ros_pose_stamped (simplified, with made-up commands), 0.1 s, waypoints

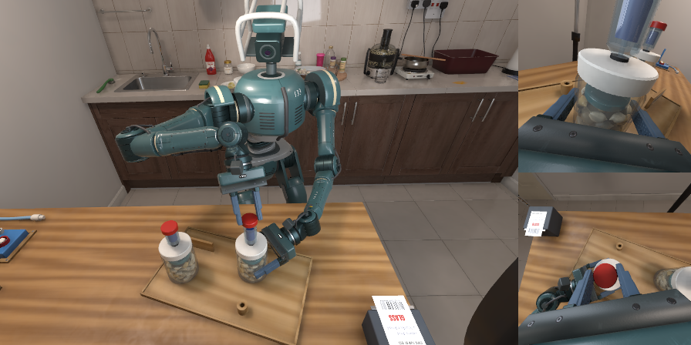R 489 -274 230, 53 -5 -85, -9 -100 0, 41. L 492 -281 63, 11 -97 -20, -99 -11 0, 89. Base. Camera 933 -417 705, -75 30 -59, 39 92 -3
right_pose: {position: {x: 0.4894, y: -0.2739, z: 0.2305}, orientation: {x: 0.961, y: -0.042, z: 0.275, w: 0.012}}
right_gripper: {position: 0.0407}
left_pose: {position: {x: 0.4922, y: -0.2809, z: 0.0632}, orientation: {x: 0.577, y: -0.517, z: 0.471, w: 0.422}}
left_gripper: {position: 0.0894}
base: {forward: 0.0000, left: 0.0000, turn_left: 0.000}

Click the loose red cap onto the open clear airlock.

right_pose: {position: {x: 0.4931, y: -0.2752, z: 0.2224}, orientation: {x: 0.960, y: -0.047, z: 0.276, w: 0.011}}
right_gripper: {position: 0.0343}
left_pose: {position: {x: 0.4931, y: -0.2814, z: 0.0632}, orientation: {x: 0.582, y: -0.515, z: 0.469, w: 0.420}}
left_gripper: {position: 0.0840}
base: {forward: -0.0005, left: 0.0003, turn_left: 0.000}
